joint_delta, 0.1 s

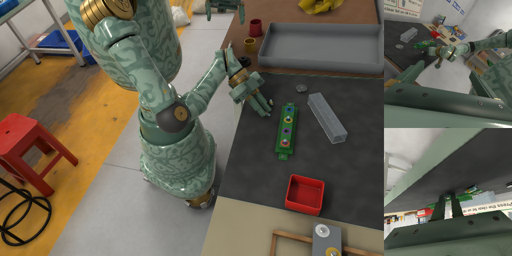R joints 33 33 -66 111 36 -131 -32, 452 -239 15, 58 -51 -64, 66 75 0, 15. L joints 53 62 -75 132 121 -24 147, 334 48 200, 7 -96 -28, -94 -15 31, 110. Torso joints 346. Base. Camera 398 -884 682, -20 64 -74, 98 10 -18

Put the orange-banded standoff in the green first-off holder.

R501500499499499502500492 B500500500
